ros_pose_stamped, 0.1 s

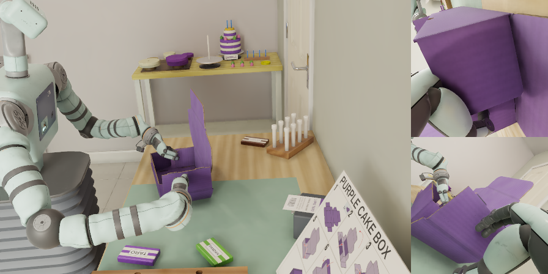R 501 -233 892, 10 63 -77, 12 76 64, 56, tips 13 5 105, 18 73 105, 4 74 105. L 491 117 845, 84 6 -54, -10 99 -5, 0, tips 14 -30 91, 16 -42 92, 5 -38 52. Base. Camera 553 -1315 1533, 2 92 -40, 100 -6 -8
right_pose: {position: {x: 0.5013, y: -0.2326, z: 0.8922}, orientation: {x: 0.076, y: 0.937, z: 0.341, w: 0.028}}
right_gripper: {position: 0.0560}
right_thumb: {thumb_x: 0.0128, thumb_y: 0.0050, thumb_z: 0.1047}
right_index: {index_x: 0.0177, index_y: 0.0734, index_z: 0.1053}
right_middle: {middle_x: 0.0038, middle_y: 0.0737, middle_z: 0.1052}
left_pose: {position: {x: 0.4909, y: 0.1172, z: 0.8452}, orientation: {x: -0.058, y: 0.875, z: 0.003, w: 0.480}}
left_gripper: {position: 0.0000}
left_thumb: {thumb_x: 0.0145, thumb_y: -0.0304, thumb_z: 0.0911}
left_index: {index_x: 0.0161, index_y: -0.0416, index_z: 0.0919}
left_middle: {middle_x: 0.0052, middle_y: -0.0377, middle_z: 0.0525}
base: {forward: 0.0000, left: 0.0000, turn_left: 0.000}

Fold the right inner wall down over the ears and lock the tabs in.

right_pose: {position: {x: 0.5014, y: -0.2329, z: 0.8924}, orientation: {x: 0.077, y: 0.937, z: 0.340, w: 0.029}}
right_gripper: {position: 0.0562}
right_index: {index_x: 0.0176, index_y: 0.0728, index_z: 0.1054}
right_middle: {middle_x: 0.0035, middle_y: 0.0741, middle_z: 0.1052}
left_pose: {position: {x: 0.4924, y: 0.1176, z: 0.8418}, orientation: {x: -0.058, y: 0.874, z: 0.003, w: 0.482}}
left_gripper: {position: 0.0001}
left_thumb: {thumb_x: 0.0173, thumb_y: -0.0454, thumb_z: 0.0832}
left_index: {index_x: 0.0201, index_y: -0.0269, index_z: 0.0796}
